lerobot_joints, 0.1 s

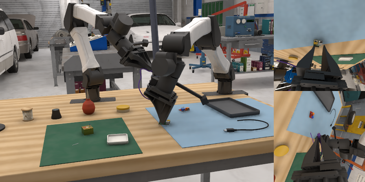R joints 34 -28 133 29 75 74, 264 -62 160, 43 60 -68, 37 57 73, 8. L joints 40 53 51 66 67 -70, 435 -48 18, -13 -41 -90, 93 -36 3, 25. Camera 1370 -214 341, -97 8 -23, 9 100 -3
{"right_j1.pos": 33.7, "right_j2.pos": -28.0, "right_j3.pos": 133.4, "right_j4.pos": 29.3, "right_j5.pos": 75.0, "right_j6.pos": 73.6, "right_grip.pos": 11, "left_j1.pos": 39.6, "left_j2.pos": 52.7, "left_j3.pos": 50.8, "left_j4.pos": 66.3, "left_j5.pos": 66.8, "left_j6.pos": -69.9, "left_grip.pos": 33}

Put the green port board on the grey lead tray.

{"right_j1.pos": 33.7, "right_j2.pos": -28.0, "right_j3.pos": 133.4, "right_j4.pos": 29.3, "right_j5.pos": 75.0, "right_j6.pos": 73.6, "right_grip.pos": 5, "left_j1.pos": 39.6, "left_j2.pos": 52.7, "left_j3.pos": 50.9, "left_j4.pos": 65.8, "left_j5.pos": 66.7, "left_j6.pos": -69.9, "left_grip.pos": 22}
